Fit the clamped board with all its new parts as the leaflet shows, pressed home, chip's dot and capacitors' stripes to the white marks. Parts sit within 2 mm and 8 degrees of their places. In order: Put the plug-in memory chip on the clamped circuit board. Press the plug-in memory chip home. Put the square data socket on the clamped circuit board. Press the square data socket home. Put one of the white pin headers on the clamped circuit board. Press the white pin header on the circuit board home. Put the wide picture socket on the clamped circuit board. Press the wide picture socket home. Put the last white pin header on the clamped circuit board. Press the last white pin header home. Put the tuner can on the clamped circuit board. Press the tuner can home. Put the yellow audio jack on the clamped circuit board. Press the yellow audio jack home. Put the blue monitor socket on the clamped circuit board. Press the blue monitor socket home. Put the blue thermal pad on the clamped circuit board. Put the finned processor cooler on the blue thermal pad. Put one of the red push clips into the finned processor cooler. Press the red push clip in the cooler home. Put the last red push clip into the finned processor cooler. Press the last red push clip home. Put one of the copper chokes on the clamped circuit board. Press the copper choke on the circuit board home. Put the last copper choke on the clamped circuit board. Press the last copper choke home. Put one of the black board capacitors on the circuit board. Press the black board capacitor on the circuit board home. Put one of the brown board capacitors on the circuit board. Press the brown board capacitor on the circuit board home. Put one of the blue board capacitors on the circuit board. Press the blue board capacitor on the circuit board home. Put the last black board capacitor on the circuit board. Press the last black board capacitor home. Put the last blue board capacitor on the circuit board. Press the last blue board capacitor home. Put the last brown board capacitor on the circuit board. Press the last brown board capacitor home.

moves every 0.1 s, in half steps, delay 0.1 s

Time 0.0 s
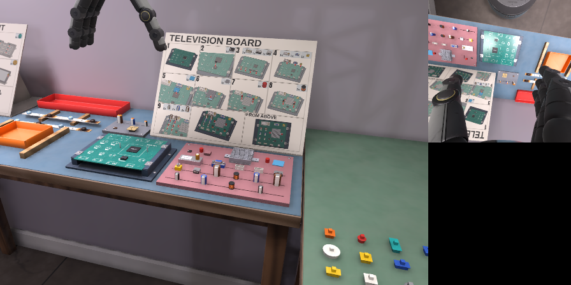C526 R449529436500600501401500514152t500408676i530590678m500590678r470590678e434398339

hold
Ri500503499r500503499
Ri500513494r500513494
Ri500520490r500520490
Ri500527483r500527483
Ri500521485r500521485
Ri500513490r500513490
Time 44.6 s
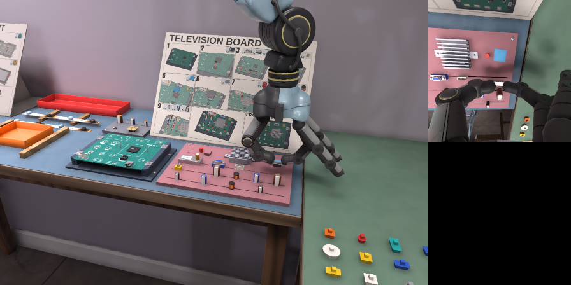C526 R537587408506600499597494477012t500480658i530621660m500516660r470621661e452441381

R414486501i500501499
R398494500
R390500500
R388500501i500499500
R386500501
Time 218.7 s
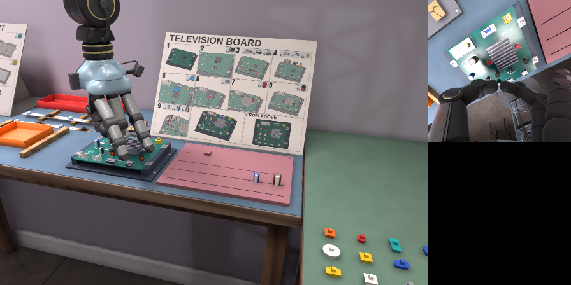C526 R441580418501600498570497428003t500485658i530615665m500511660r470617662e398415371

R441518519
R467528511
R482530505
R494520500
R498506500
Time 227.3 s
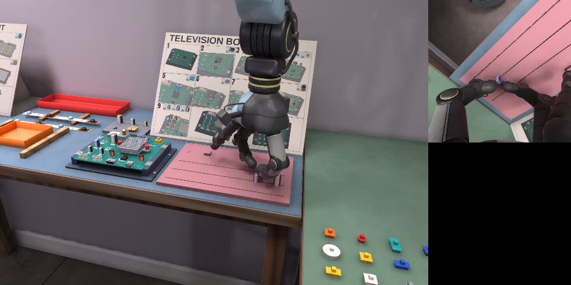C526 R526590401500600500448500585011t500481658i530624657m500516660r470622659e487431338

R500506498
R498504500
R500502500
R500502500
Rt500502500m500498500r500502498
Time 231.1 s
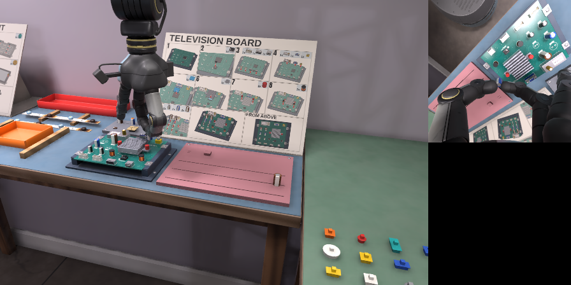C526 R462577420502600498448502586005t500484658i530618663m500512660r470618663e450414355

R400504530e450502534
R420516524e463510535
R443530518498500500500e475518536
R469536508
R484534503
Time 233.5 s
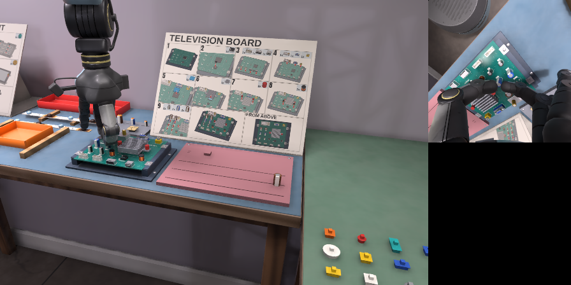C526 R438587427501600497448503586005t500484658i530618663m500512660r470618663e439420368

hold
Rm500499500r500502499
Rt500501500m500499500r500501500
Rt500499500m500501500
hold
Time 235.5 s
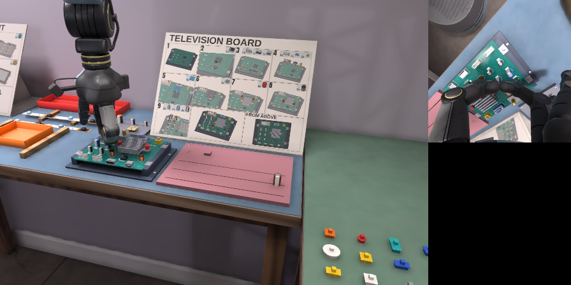C526 R438587427500600501448499586000t500488657i530623659m500508660r470620661e440419367

R500518500
R500520500
hold
hold
hold
R502518498
R502520498
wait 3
R502506498t500504500i500499501m500492498r500503497
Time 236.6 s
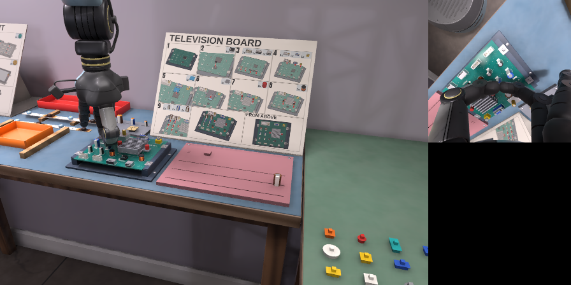C526 R438587427500600502448499585000t500488655i530621661m500508658r470618663e440419367

R502494498t500510496i500496503m500483492r500501499
R500486498t500516492i500494505m500474484r500498502
R500478498t500516490i500495504m500474482
R506472500t500510493i500499500m500482487r500501499
R516470497t500499498i500505495m500498496r500506495
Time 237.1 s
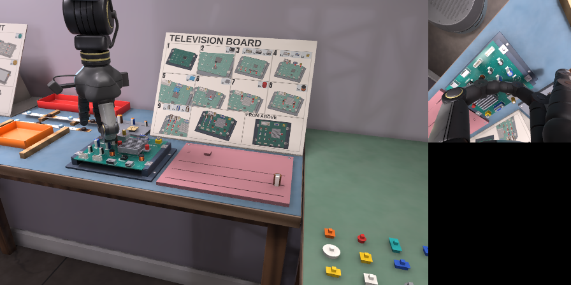C526 R438584427500600501448499586000t500490657i530615665m500507659r470616665e439418365

R533478489t500491501i500510492m500510500r500508493
R553486484t500491502m500511502r500507493
R577496478m500509502
R594498475t500496501i500501499
R604500470
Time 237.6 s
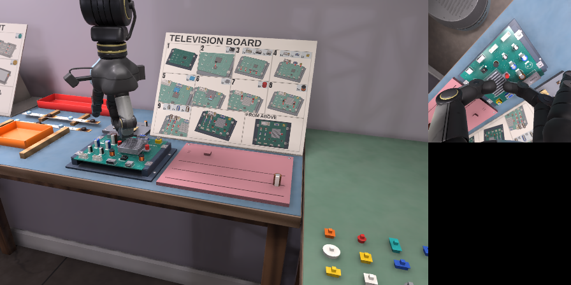C526 R451580423500600501448499586012t500481658i530625657m500517660r470623657e445415359

R606500470r500501500
R606502470r500500501
R606500470r500500501
R608500470
R608500470
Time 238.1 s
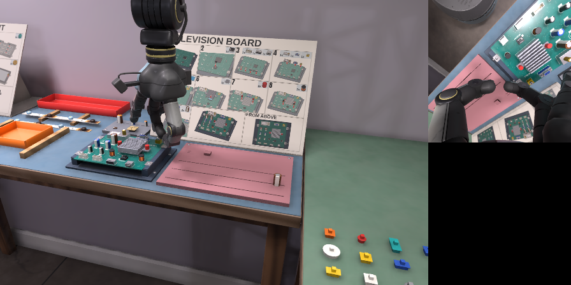C526 R478580415500600501448499585015t500480658i530625657m500518660r470625657e459417351

R606502470r500501499
R606500470
R606500470
R606500470
R606502470e552524466
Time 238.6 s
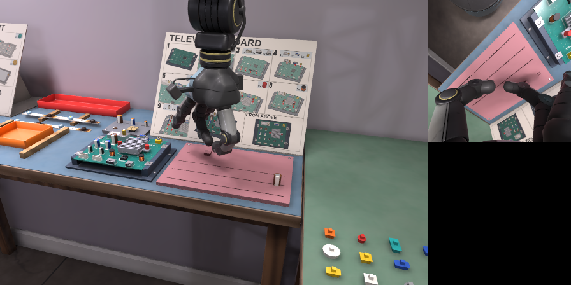C526 R505580407500600501448499585015t500480658i530625657m500518660r470623658e473421342

R606500470e550526466
R602502470500500498500e546526468
R596502473
R577512478
R557520484
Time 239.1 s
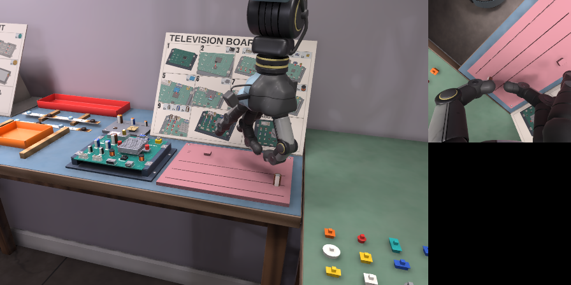C526 R531580400500600501448500585015t500480658i530625657m500518660r470623658e486427334

R531530492
R516530497
R504520500
hold
hold
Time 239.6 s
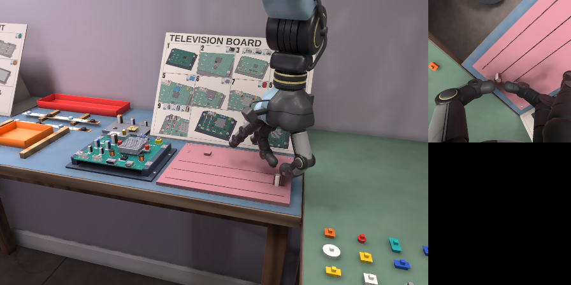C526 R537587399500600501448500585015t500480658i530625657m500518660r470623658e491433333

hold
hold
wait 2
R500508498
R500516498
R500518498
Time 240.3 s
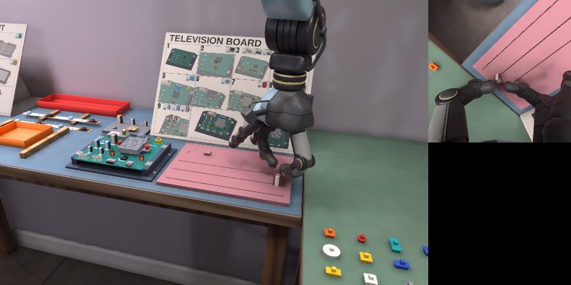C526 R537587398501600501448500585015t500480658i530625657m500518660r470623658e491433334

R500512500
R500508500
R498506500
hold
hold
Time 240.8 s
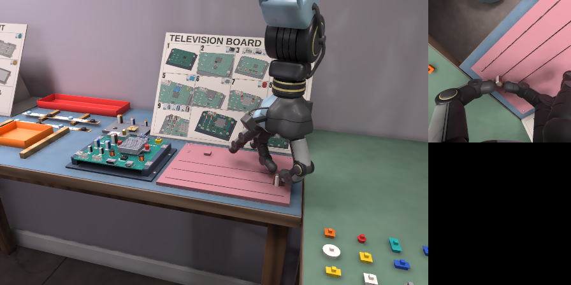C526 R537590398501600501448500585015t500480658i530625657m500518660r470623658e492435334

hold
Rt500504500m500497500
R500500500t500505500m500495500
Rt500505500m500495500
Rt500504500m500495500
Rt500500499i500499501m500498499r500501499
Ri500497503r500499500
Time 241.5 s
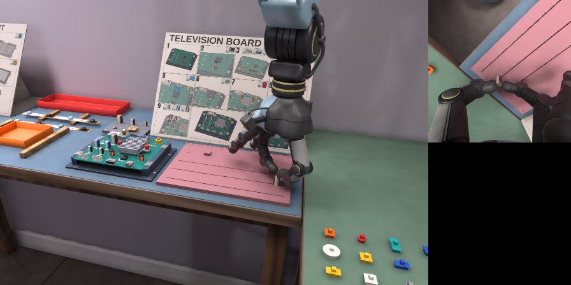C526 R537590398501600501448500585008t500483659i530625657m500515661r470623658e492435335

Ri500495504r500499501
Ri500497503r500499500
hold
Ri500498502m500499499r500500499
Ri500499500r500498502
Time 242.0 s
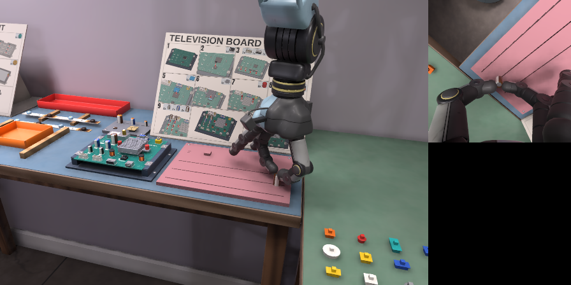C526 R537590398501600501448500585008t500482658i530621660m500514660r470620661e492435335

hold
hold
R500496500
R500492500
R500486500
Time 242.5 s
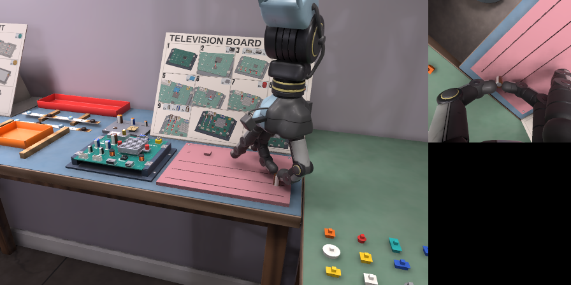C526 R537590398501600501448500585009t500482658i530615665m500514660r470618663e492435334

R500482500
R498470500
R494458502498500500500
R481448508
R465450513
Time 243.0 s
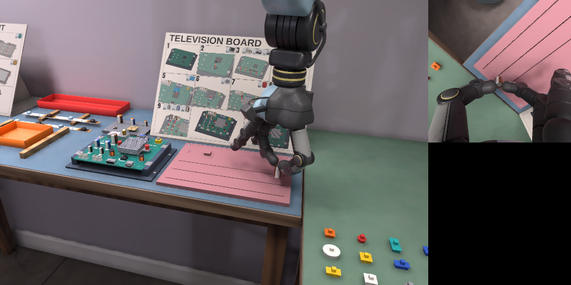C526 R536584398501600500448500585009t500482658i530615665m500514660r470618663e489431333

R443460520
R424476526
R406490535
R397496538
R391498538
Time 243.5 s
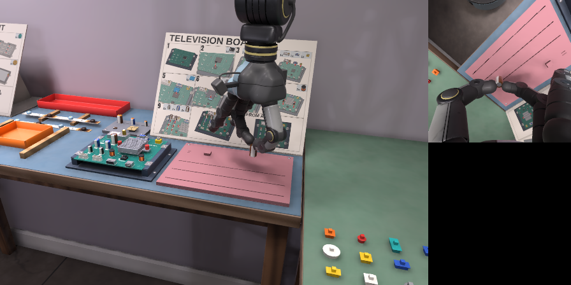C526 R521575404501600500448500585009t500482658i530615665m500514660r470618663e480423336

R391500538
R393500540
R393500540502500502500
R391498538e456486527
R391498538e454488530
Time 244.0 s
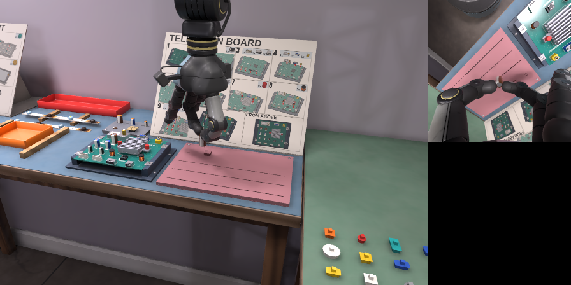C526 R493576414501600500448500585009t500482658i530615665m500514660r470618663e467418345

R391500538e452492534
R391500540e449494536
R393500540e449494536
R393500540e447496536
R391500538e446498534
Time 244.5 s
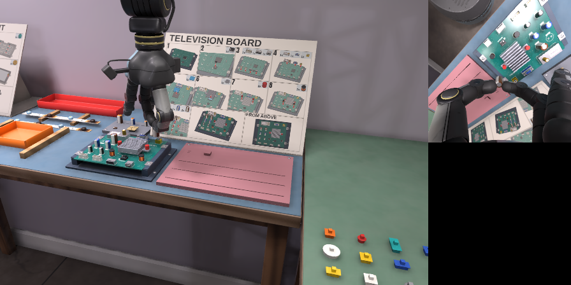C526 R466575424500600501448499586009t500482658i530615665m500514660r470618663e454415354

R393500538e446498532
R398500536e450500532
R410504531e456504531
R430516523e466510531
R451528518e478518530
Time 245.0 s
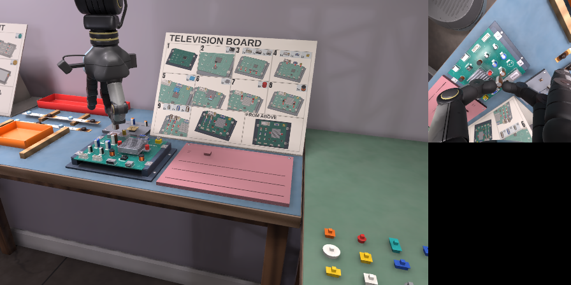C526 R440576434500600501448499586009t500482658i530615665m500514660r470618663e440415362

R473536510e490522529
R488536505e498520524
R496522502502500500500e501512514
R500510500
hold
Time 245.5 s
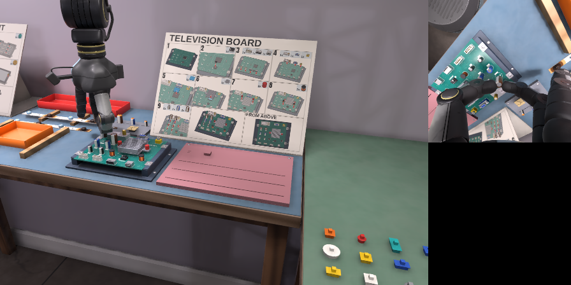C526 R432583436500600501448499586009t500482658i530615665m500514660r470618663e437420369

hold
hold
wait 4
R500502498
R500506496
R500508498
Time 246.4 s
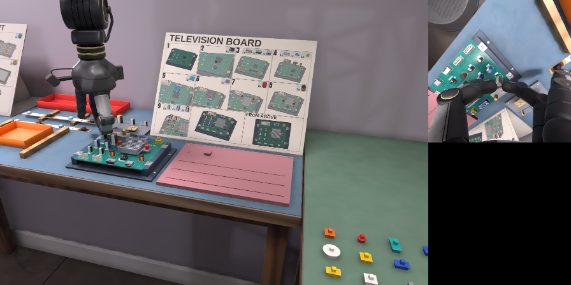C526 R432584436500600502448499586009t500482658i530615665m500514660r470618663e437420369

hold
R500504500
hold
R500504498
R500504500
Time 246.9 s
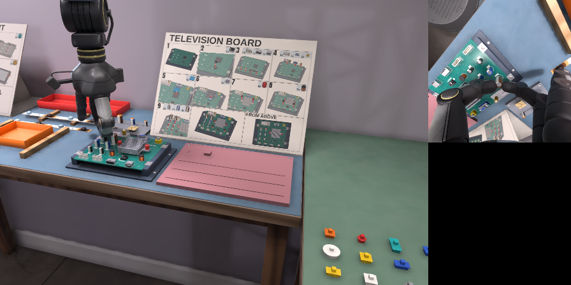C526 R432585436500600502448499586009t500482658i530615665m500514660r470618663e437421370

hold
Ri500506495m500498499
hold
hold
Ri500502498m500499500
Ri500499501m500500501
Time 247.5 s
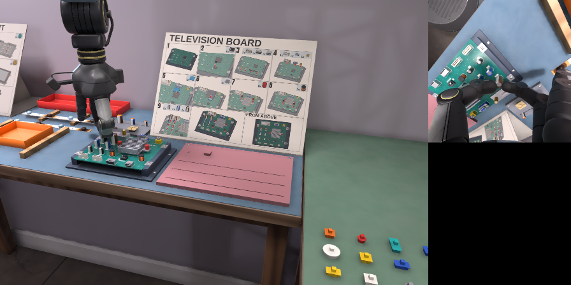C526 R432586436500600502448499586009t500482658i530617664m500514660r470618663e437421370

Rt500499500m500501500
hold
Rt500498500i500502498m500502499r500501499
Ri500506495m500502500r500504497
R500496500r500505496
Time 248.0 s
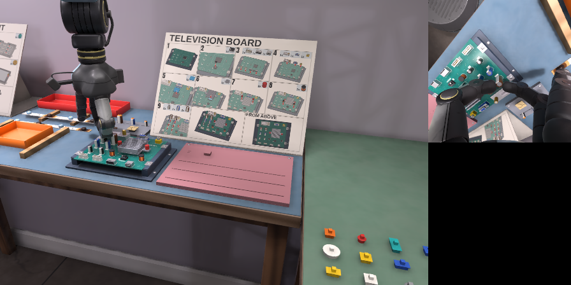C526 R432586436500600502448499585011t500481658i530615666m500516660r470618662e437421370

R500490500i500509492r500504496
R500488500t500504500i500507493m500496500r500503497
Rt500505500m500495500
Rt500505500m500495500
R500502500t500504500m500495500
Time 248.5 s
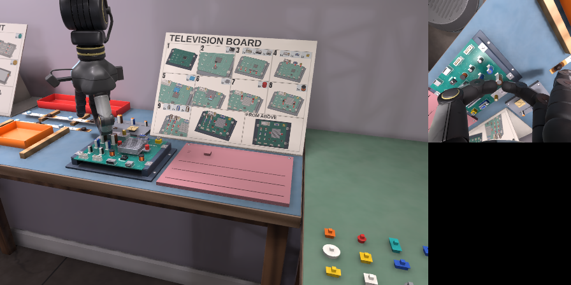C526 R432584436500600502448499585005t500484658i530619662m500513660r470621660e437420369

Rt500504500m500495500
R500502500498500500500t500504500m500496500
R500502500t500504500m500497500
R500506500t500500499i500505496m500498499r500503497
R500508500t500500499i500504496r500502498
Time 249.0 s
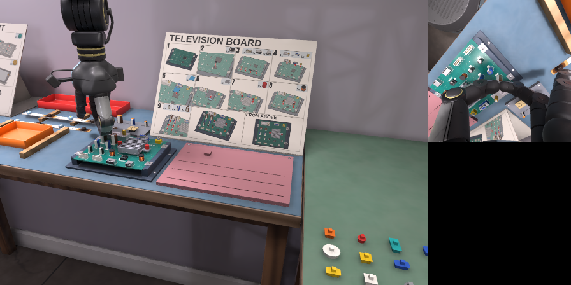C526 R432584436500600501448500586000t500489658i530619662m500509661r470621660e438421370

R500512500i500503497m500497498
R500514500i500502498r500502498
R500518498m500498500
R500520498
Rr500503497
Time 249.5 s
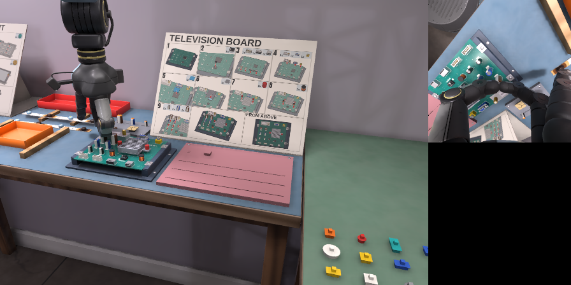C526 R432586436500600501448499585000t500488656i530619662m500508659r470619662e437421371

hold
hold
R502518498
R502520498
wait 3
R500508498t500505499i500503498m500492498r500504496
R500496498t500511496i500500499m500483492r500502498
R502486498t500516491i500497502m500474484r500499501
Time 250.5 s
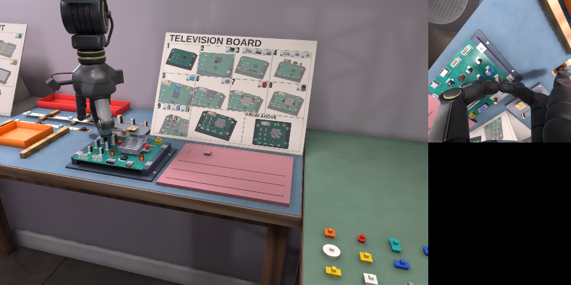C526 R432586436500600501448499585000t500488656i530619662m500508658r470617664e437422371

R502476498t500516491i500495504m500474482r500501500
R502468498t500507499i500499501m500486494r500503497
R506462496t500484513i500505496m500513511r500505496
R515450491t500467516i500508493m500532514r500510492
R527438484t500465514i500507494m500533512
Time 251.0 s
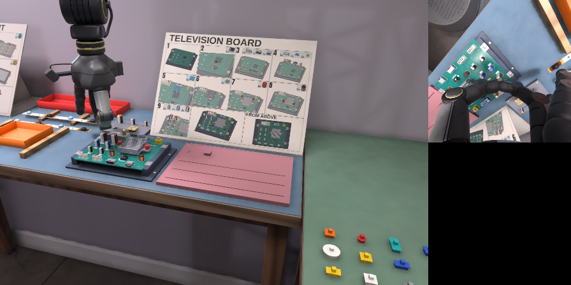C526 R433580436500600501448499585000t500487661i530617663m500507663r470615665e437418367

R532436477m500527508r500505496
R534442475r500504496
R531456482
R521470486r500502498
R510486493
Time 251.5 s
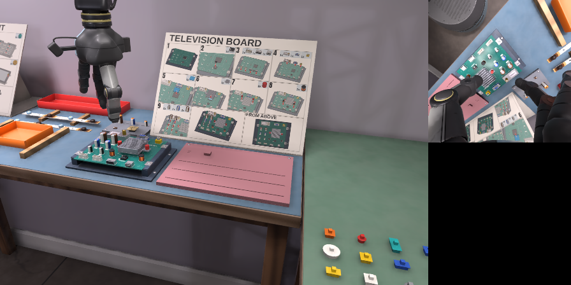C526 R440565431500600501448499585070t500451676i530624657m500544677r470624658e439409354

R504494498
hold
hold
hold
hold
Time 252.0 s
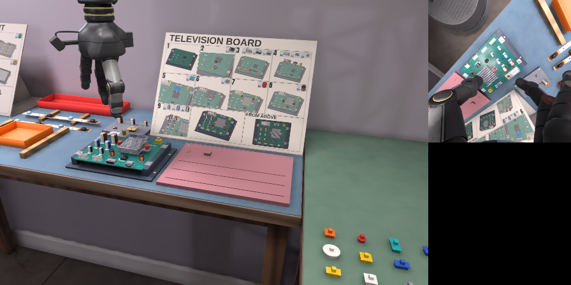C526 R441563430500600501448499585069t500452675i530624657m500545677r470625657e439408353

hold
hold
hold
hold
hold
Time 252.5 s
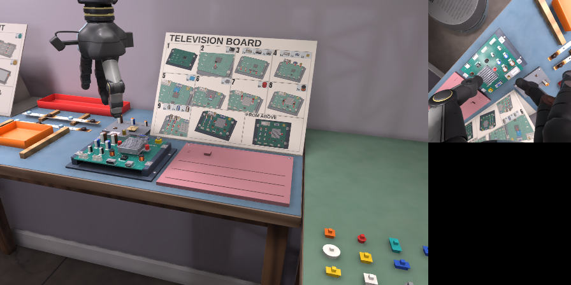C526 R441563430500600501448500586069t500452675i530624657m500545677r470625657e439408353

done
